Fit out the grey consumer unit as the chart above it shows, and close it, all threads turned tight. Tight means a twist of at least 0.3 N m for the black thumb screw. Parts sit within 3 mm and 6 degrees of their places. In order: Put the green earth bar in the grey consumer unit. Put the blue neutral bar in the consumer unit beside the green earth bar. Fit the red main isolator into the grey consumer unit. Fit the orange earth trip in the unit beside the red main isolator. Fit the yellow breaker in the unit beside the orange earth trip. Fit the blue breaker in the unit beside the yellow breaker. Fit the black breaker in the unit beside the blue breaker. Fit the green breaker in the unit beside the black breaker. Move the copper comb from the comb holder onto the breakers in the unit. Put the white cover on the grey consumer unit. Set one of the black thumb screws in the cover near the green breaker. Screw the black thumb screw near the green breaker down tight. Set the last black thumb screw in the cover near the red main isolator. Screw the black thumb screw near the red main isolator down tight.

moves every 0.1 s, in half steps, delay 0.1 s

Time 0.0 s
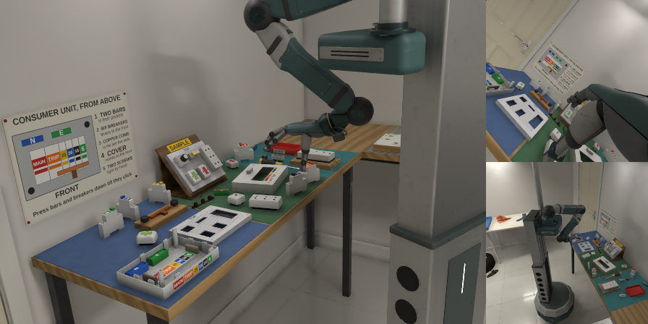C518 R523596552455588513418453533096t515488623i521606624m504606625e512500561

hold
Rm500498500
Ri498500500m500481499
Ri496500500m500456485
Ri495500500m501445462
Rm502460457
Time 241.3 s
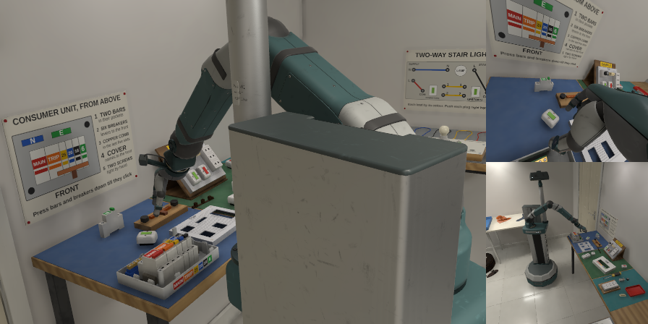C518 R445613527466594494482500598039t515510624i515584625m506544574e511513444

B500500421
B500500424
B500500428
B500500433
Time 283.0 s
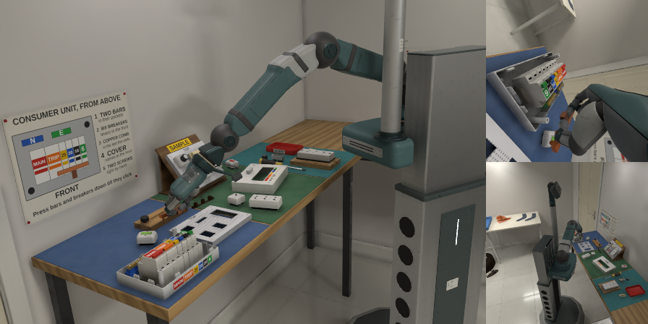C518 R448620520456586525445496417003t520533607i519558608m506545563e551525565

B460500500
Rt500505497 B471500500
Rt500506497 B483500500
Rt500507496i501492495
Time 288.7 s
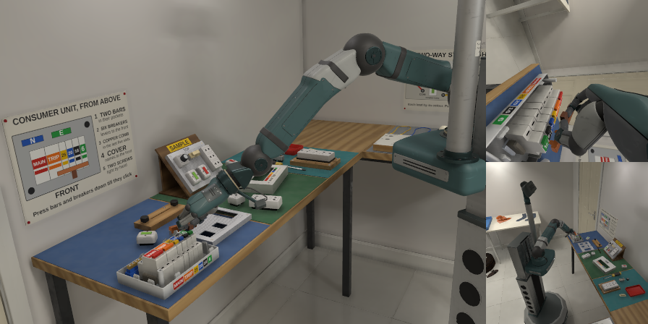C518 R458619497442575531439485422003t519533607i519558608m506545563e570526523

Rt500505498i500494497
Rt500505497
hold
hold
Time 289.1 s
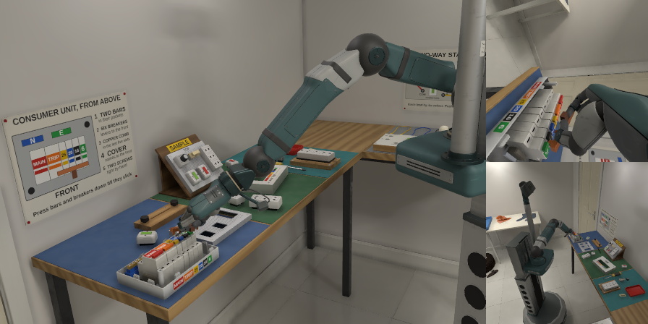C518 R459619496442575531439485422003t519533607i518558608m506545563e571526522

hold
hold
R510500474503494495500
R521500447509488491500
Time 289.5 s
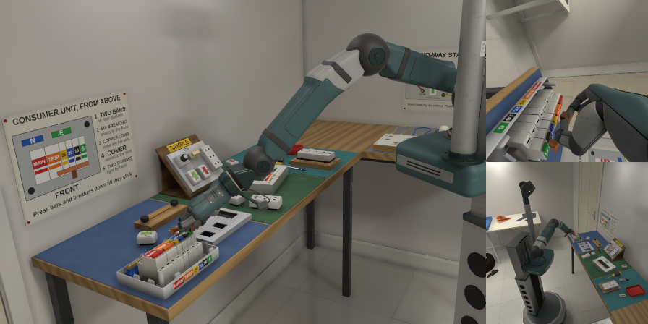C518 R459619496442575531439486422003t519533607i518558608m506545563e571526521

R531498421512482486500
R539500408514478484500
R539500418512480486500t499506497
R531502437510484488500t499505498
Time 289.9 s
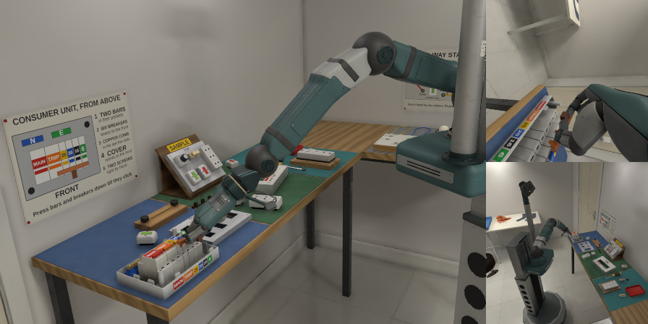C518 R466620479445578531450499413003t519533607i518558608m506545563e574525513

R517500465
Rt500505497
hold
hold
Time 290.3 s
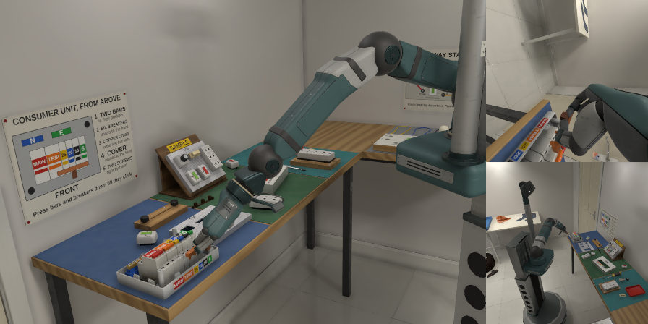C518 R469620473446579531455504411003t519533607i518558608m506545563e575525511

B504500500
B516500500
B532500500
B545500499
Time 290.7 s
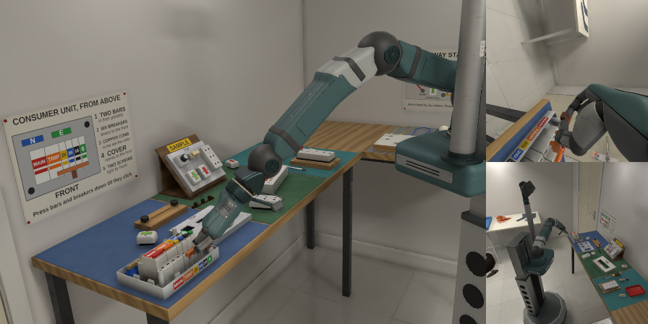C518 R468620476446579531455504411003t519533607i518558608m506545563e572525518

B548500499
Rt500506497i502493496 B544500499
Rt500508496i502491495 B532500500
Rt500510495i502490494 B516500500
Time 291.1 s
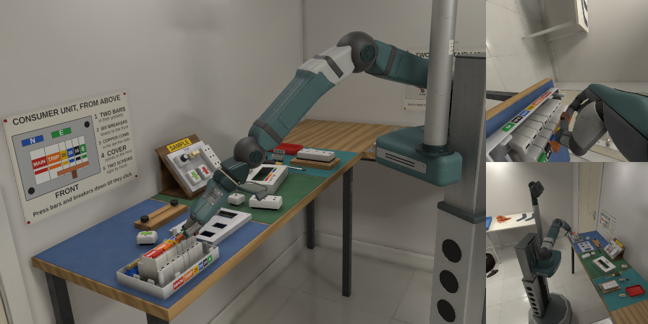C518 R459620495447579531454504411003t519533607i519558608m506545563e565525535

Rt500511494i502489493
Rt500512493i502487492
hold
Rt501513494i500486492
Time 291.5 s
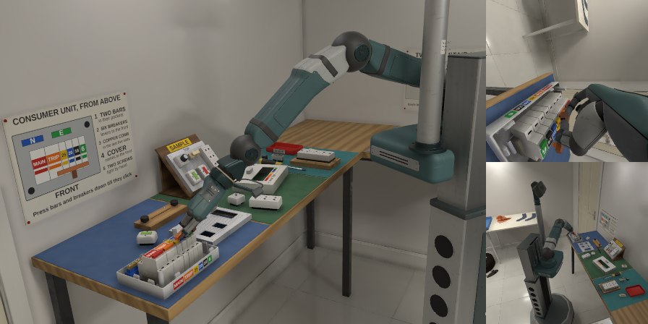C518 R459620496447579531454504411002t518534606i522557608m506545563e564525535

hold
hold
hold
hold
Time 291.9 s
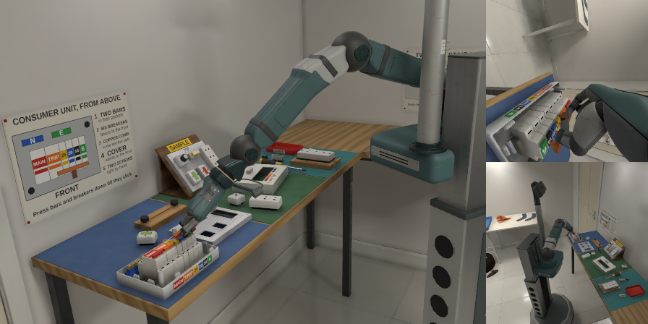C518 R459620496447579531454504411003t518533607i519558609m506545563e564525535

B497500500
B487500500
B474500500
B468500500
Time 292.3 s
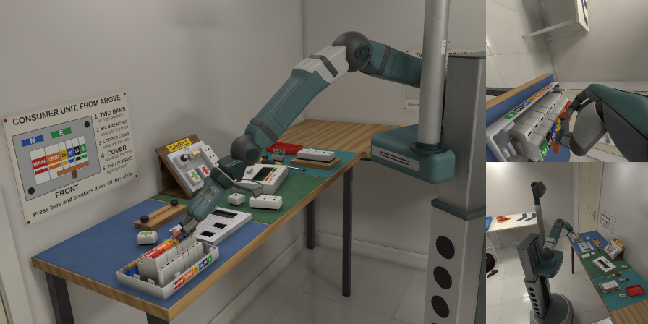C518 R460620494447579531454504411003t518533607i519558609m506545563e566525530

B474500500
B488500500
hold
hold
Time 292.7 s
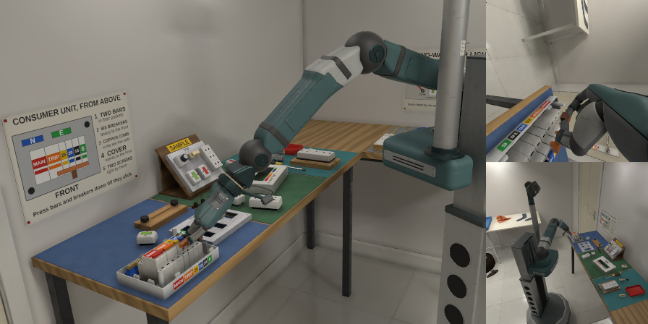C518 R464620485447579531454504411003t518533607i519558609m506545563e569525524

hold
hold
hold
hold
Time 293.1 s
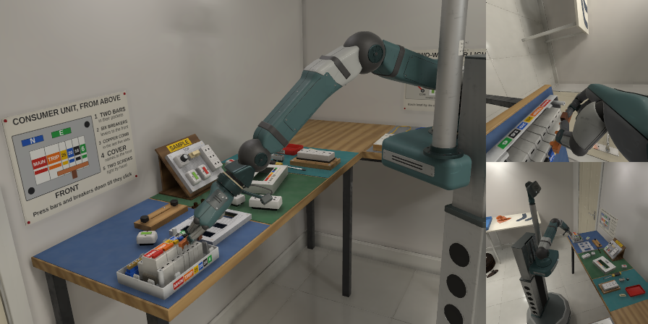C518 R464620485447579531454504411003t518533607i519558609m506545563e569525524

R495500511498502502500
R491500523497506505500
R487502538495508507500
R486502542495508507500
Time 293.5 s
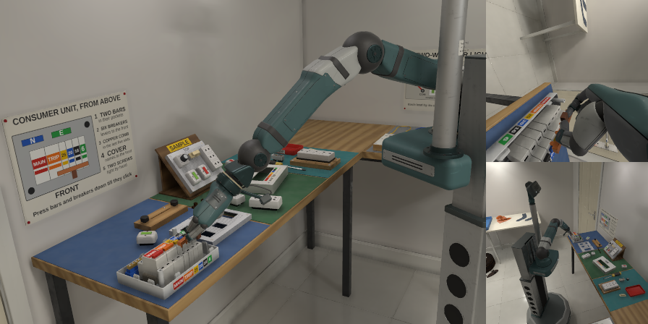C518 R462620489446578531452501412003t518533607i519558609m506545563e569525526

R489504534497506507500t502510495i502490493
R493508521497504507500t501506497i501493496
R497510510
R499514504
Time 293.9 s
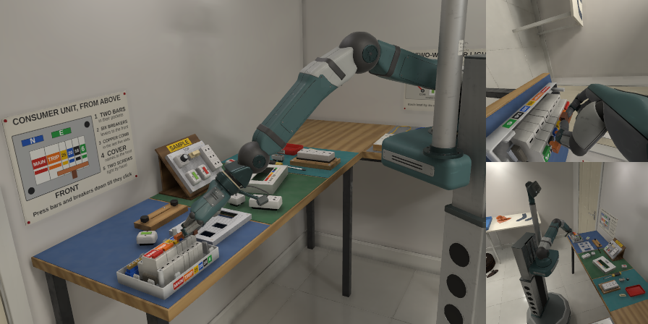C518 R460622495444577531448496414003t518533607i518557609m506545563e567526528

R500520502
R500526500
R500526500
R500524500
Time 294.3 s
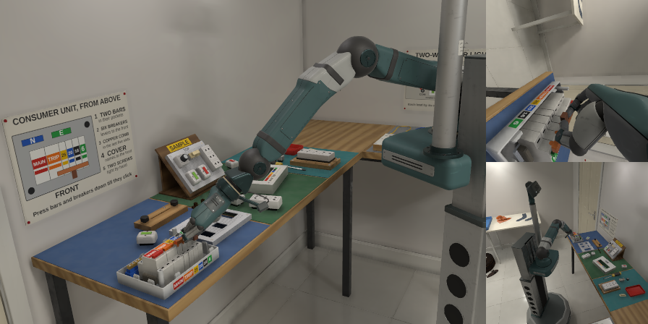C518 R460626495444576531448496415003t518533607i518557609m506545563e566529528

R500518500
R502512500
R502506500
hold
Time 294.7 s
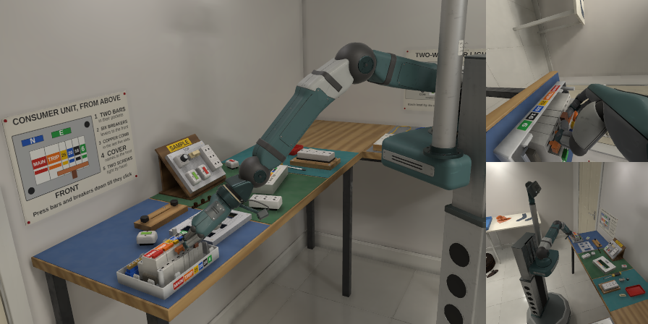C518 R460630495444576531448496415003t518533607i518557609m506545563e565531527

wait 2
R500500502
R500502502
R500504502
R500504500
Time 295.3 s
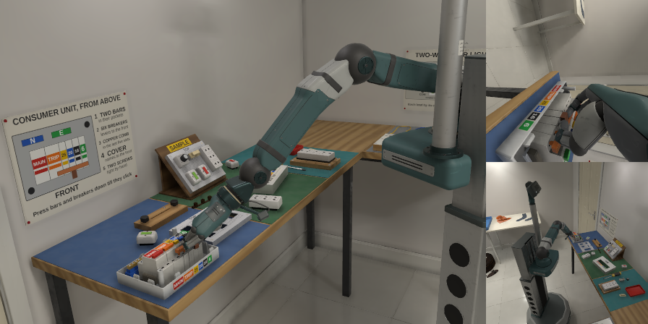C518 R460631495443576531448496415003t518533607i518557609m506545563e565532527

R500504500
R500504500
hold
R498504502
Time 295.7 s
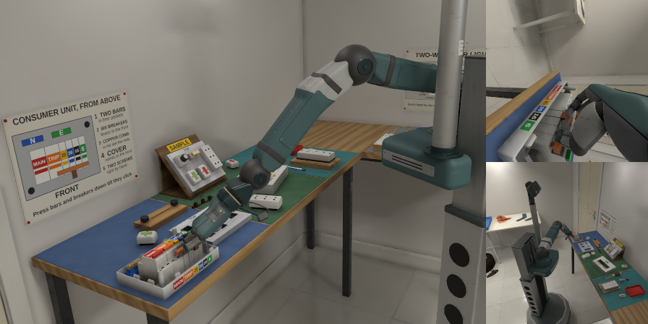C518 R460631495443576531448496415003t518533607i518558609m506545563e565532527

R496504503
R496504503500500500500t501507497i502491495
R498502502t500506497i501492495
R498500502
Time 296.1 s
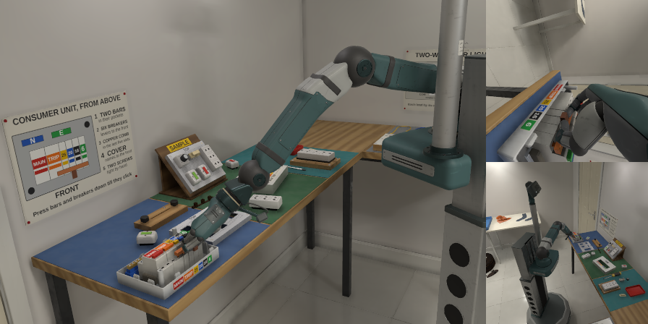C518 R459632496444576531448497415003t518533607i518558609m506545563e565533528

R500500502i502492495
R500502502t501508496i502491494
R502504500t501506497i502492495
R502504500t501508497i502490495
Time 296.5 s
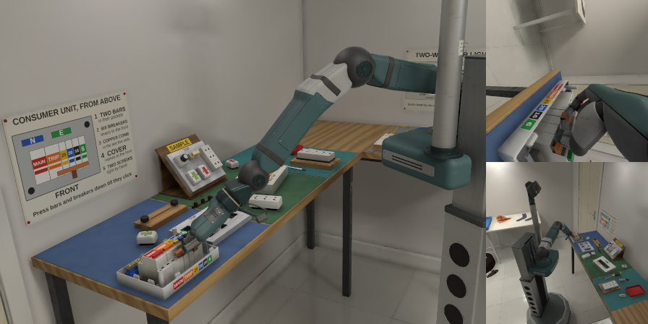C518 R459632496443576531448497415003t518533607i519558608m506545563e564533528

Rt501509496i502489494
Rt501510496i502488493
Rt501511495i502487492
Rt501513494i501486491
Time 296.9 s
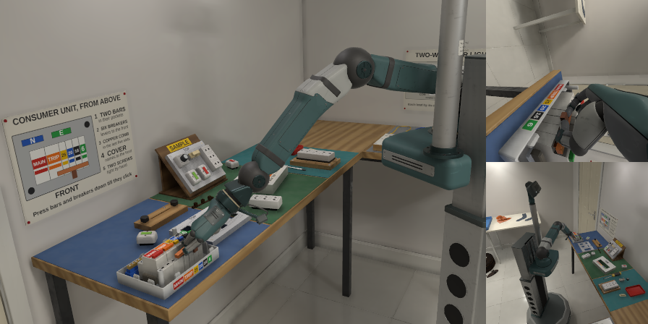C518 R459633496443576531448497415002t518534607i521558609m506545563e564534528

hold
R500500500
R498500498
hold
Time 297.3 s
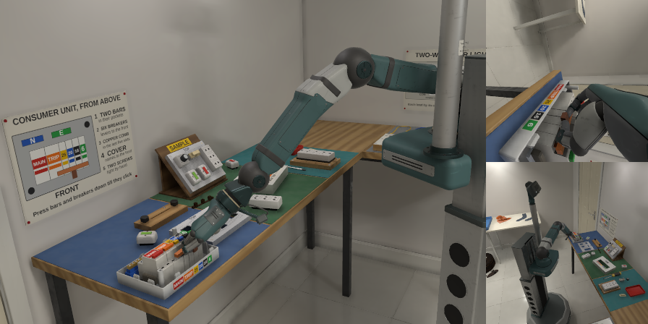C518 R459633496444576531448497415003t517534607i518558609m506545563e564534527

R497500496t502511495i503487492
Rt501507496i502491494
R500502500t501506497i502492495
hold
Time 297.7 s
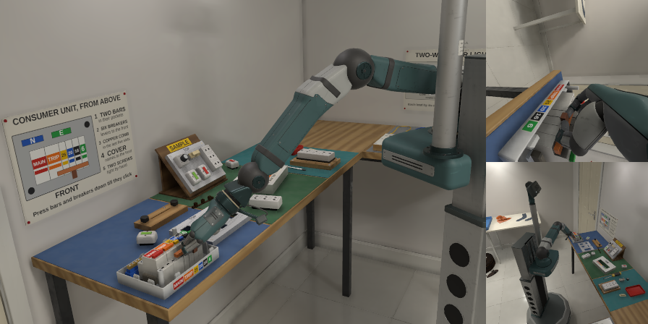C518 R459633495444576531448497415003t518533607i518557609m506545563e564534527

R500502500
hold
hold
Rt500503499i500496498
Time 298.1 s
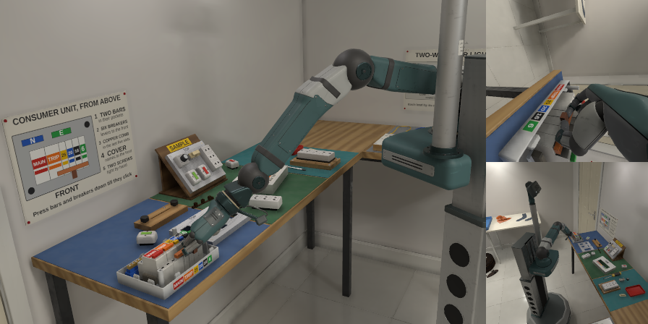C518 R459634496443576531448496415003t518533607i519557608m506545563e564535527

Rt500501500i500499500
Rt500498500i500502500
R500502500t500496500i500504500
Rt499492500i499510499m500499503
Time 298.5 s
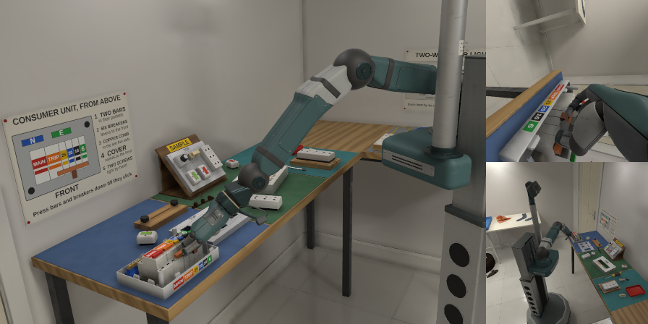C518 R459634495443576531448496415006t518531607i519559609m506545563e564535527

Rt499493500i499508499m500499507
Rt500498499m500498507
Rt500502499i499501500m500500506
R502490502m500500505
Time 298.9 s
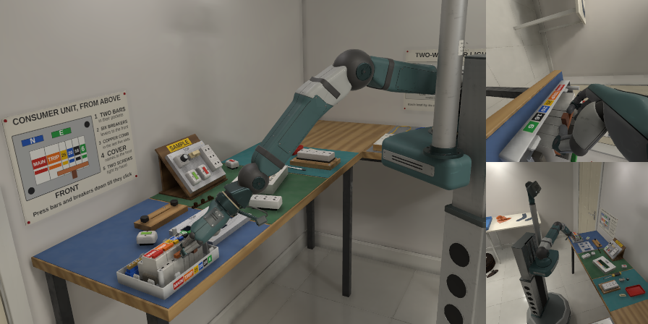C518 R459634495443576531448496415014t517526606i518567608m506543570e564535527

R502474500i500499500
R500456500
R500440500
R500438502m500500501
